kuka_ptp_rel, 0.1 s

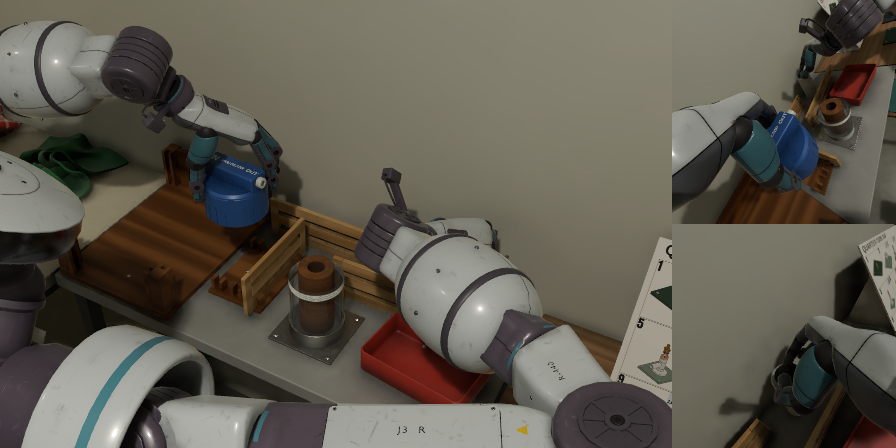R joints -8 103 42 133 39 -76 149, 709 -400 130, 66 25 -71, 35 -94 0, 7, tips 24 38 133, 27 75 135, 9 56 78. L joints 136 37 -74 123 84 -75 41, 596 -59 230, 0 0 -100, -66 75 0, 93, tips 21 -3 154, 30 -119 156, 5 -115 155. Torso joints 272. Camera -311 -594 983, 73 29 -62, 37 -93 0

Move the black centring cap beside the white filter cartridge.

R: PTP_REL {A1 0.90, A2 0.02, A3 0.45, A4 0.00, A5 1.20, A6 -0.45, A7 -0.75}
R: GRIP(10.9)
R: SET_thumb({thumb_x 0.0, thumb_y -2.2, thumb_z 0.0})
R: SET_index({index_x 0.0, index_y 2.2, index_z 0.0})
L: GRIP(78.1)
